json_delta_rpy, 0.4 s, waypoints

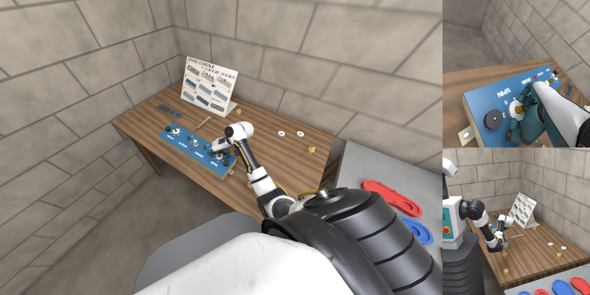R 462 -212 51, 0 0 -100, 50 87 0, 23, tips 17 21 106, 17 72 108, 6 45 63, -10 41 57, -22 41 52. Base. Head -25 52. Camera 61 -36 704, 55 -26 -79, -42 -91 0

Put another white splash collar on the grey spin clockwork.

{"arm": {"position": {"x": -1.1, "y": -0.1, "z": 1.4}, "rotation": {"roll": 0.1, "pitch": 0.4, "yaw": 0.0}, "grip": 0.27, "thumb": {"thumb_x": -1.1, "thumb_y": -3.2, "thumb_z": 0.5}, "index": {"index_x": -0.5, "index_y": 3.3, "index_z": 0.0}, "middle": {"middle_x": 0.1, "middle_y": -0.3, "middle_z": 1.2}, "ring": {"ring_x": 0.8, "ring_y": -0.5, "ring_z": 0.7}, "little": {"little_x": 0.4, "little_y": 0.0, "little_z": -0.1}}, "base": {"forward": -0.3, "left": -0.1, "turn_left": 0.0}, "head": {"pan": 1.1, "tilt": -0.8}}
